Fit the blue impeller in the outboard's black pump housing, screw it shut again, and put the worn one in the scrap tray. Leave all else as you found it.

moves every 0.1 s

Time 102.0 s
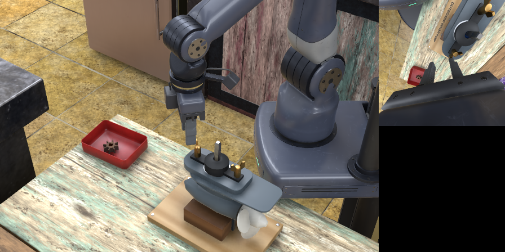C541 R497697467500600500515500401037e559594505

R524500501501515500500
R521499494501515500500
R516499487500515500500
R507500484500512499500
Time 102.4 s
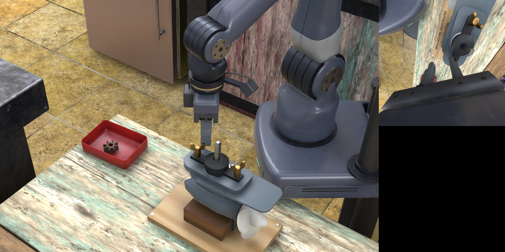C541 R506696465499600500492500400036e564593507

R499500484
R493501486
R491503490
R490504494
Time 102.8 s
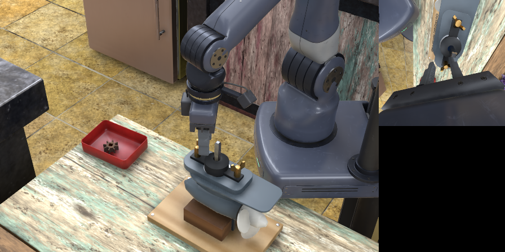C541 R504697459501600500487501401037e559594503

R489503498
R491502500
R496501501
hold
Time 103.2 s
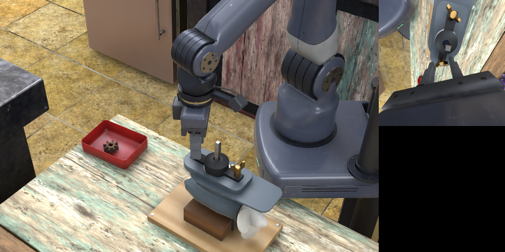C541 R500698458501600500487500401037e556594501

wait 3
R501500501
hold
hold
R501499501500500500464
hold
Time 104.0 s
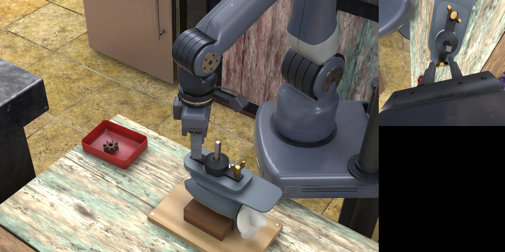C541 R501698458500600500487500401031e556594501

hold
R500500501
R500500501500503500500
R500500501500520500500
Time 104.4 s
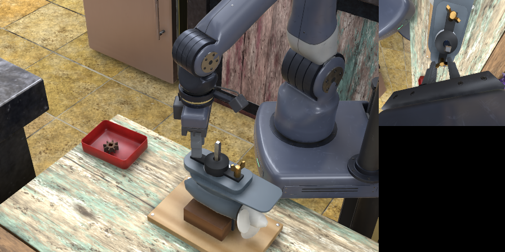C541 R501698458500600500482500402029e556594501

R500500501500538501500
R500500501500547501500
R500500501501548500500
R500500501501548500500
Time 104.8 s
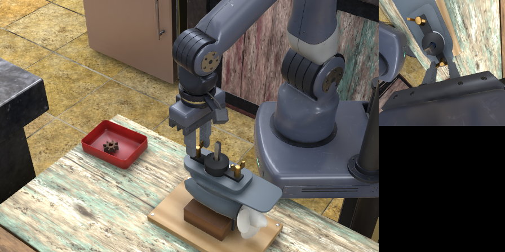C541 R501698458500600499423500436029e557594502

R500500501501549500500
R500500501501548500500
R500500502502547500500
R500500502502538499500
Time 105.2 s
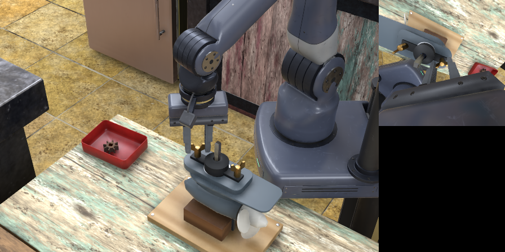C541 R501698458500600499400500500029e557594502

R501500502501528499500
R501500501501516499500
hold
hold
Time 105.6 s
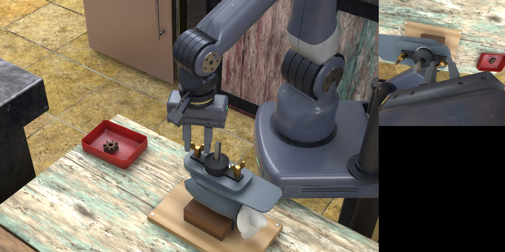C541 R501698458500600500402500519029e557594501

R501500501500513500500
R501500501500524500500
R501500501500524500500
R501500501500519499500
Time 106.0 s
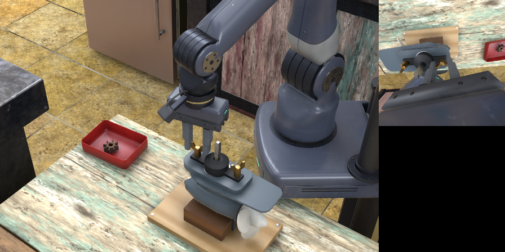C541 R500698458499600500411500545029e557594502

R501500501500511499500
hold
hold
R501500501500502500513
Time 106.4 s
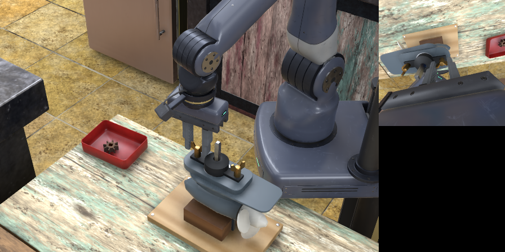C541 R501698458500600500413500550029e557594502

hold
hold
hold
R501499500
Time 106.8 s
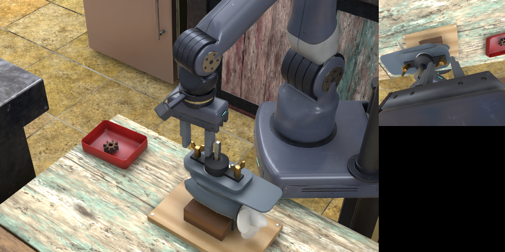C541 R501698458500600500414500551041e557594502

R501494500
R500487500499499500500
R499474500497499503500
R499464500495500507500
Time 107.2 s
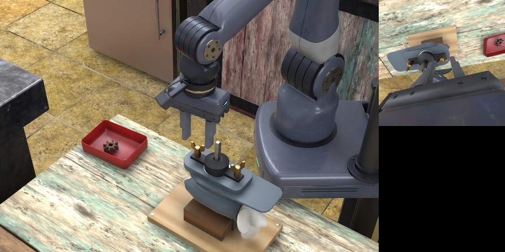C541 R500690458497600497414498550042e560594504

R503463503492500510500
R507468507490500512500
R510474509490500513500
R512479510490500513500
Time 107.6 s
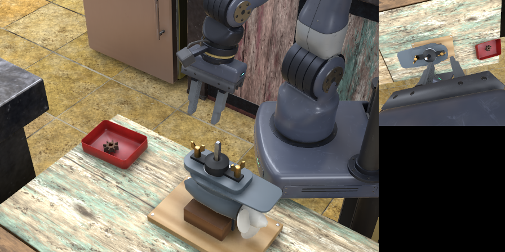C541 R503678460481597485415491551042e577594518

R513481511490500513500
R512482511490500512500
R509486508493500509500
R505492505496500505500
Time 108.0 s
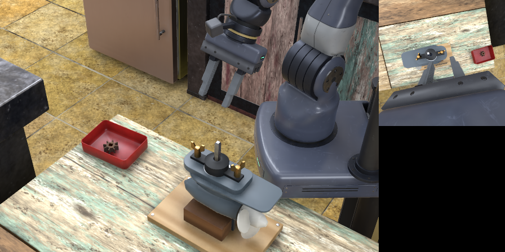C541 R509670464464589472417483553042e593600530

R501496502498500502500
hold
R500500500
hold
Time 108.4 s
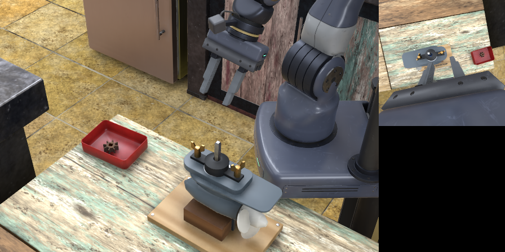C541 R509670464463588471417483553042e595601532

hold
hold
hold
hold
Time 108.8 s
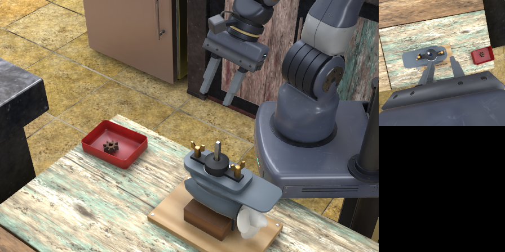C541 R509670464463588471417483553042e595601532

done
